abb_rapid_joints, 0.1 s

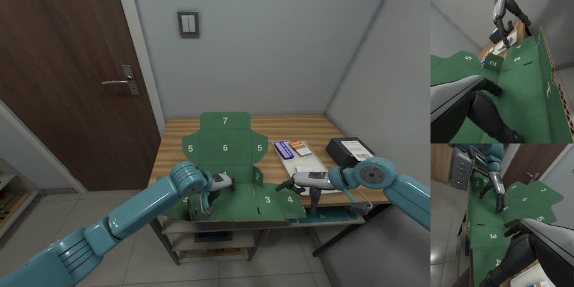R joints 20 60 -20 112 82 -61 -22, 429 -275 56, -9 11 -99, 66 75 3, 72, tips 15 -12 123, 15 106 123, 6 43 75. L joints 45 14 -57 98 32 -68 8, 470 -36 16, 2 -2 -100, -61 79 -3, 96, tips 16 9 122, 22 -106 124, 4 -106 126. Torso joints 268. Base. Head -2 42. Camera 165 -2 550, 74 -3 -67, -4 -100 0
T_ROB_R: MoveAbsJ [20.1,60.4,-20.1,111.8,81.7,-60.6,-22.0], vmax, fine, tool0;
T_ROB_R: g_MoveTo 71.6;
T_ROB_R: Set_thumb [15.1,-12.0,123.1];
T_ROB_R: Set_index [14.9,105.8,123.2];
T_ROB_R: Set_middle [6.2,43.2,74.5];
T_ROB_L: MoveAbsJ [45.0,13.8,-56.8,98.2,32.3,-67.5,8.4], vmax, fine, tool0;
T_ROB_L: g_MoveTo 96.0;
T_ROB_L: Set_thumb [15.5,9.2,122.3];
T_ROB_L: Set_index [21.6,-105.7,124.1];
T_ROB_L: Set_middle [4.2,-106.2,125.6];
Set_torso [268.4];
Set_base [0.0,0.0,0.0];
Set_head [-2.2,42.2];

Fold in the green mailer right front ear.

T_ROB_R: MoveAbsJ [10.9,67.3,-16.2,117.3,83.4,-55.1,-30.6], vmax, fine, tool0;
T_ROB_R: g_MoveTo 72.1;
T_ROB_R: Set_thumb [15.2,-12.0,123.1];
T_ROB_R: Set_index [14.8,105.9,123.2];
T_ROB_R: Set_middle [6.1,43.0,74.2];
T_ROB_L: MoveAbsJ [44.6,13.4,-57.3,96.0,32.3,-67.3,8.2], vmax, fine, tool0;
T_ROB_L: Set_thumb [18.3,7.6,122.8];
T_ROB_L: Set_index [21.7,-105.8,124.1];
T_ROB_L: Set_middle [2.3,-111.3,126.0];
Set_base [0.0,-0.1,0.0];
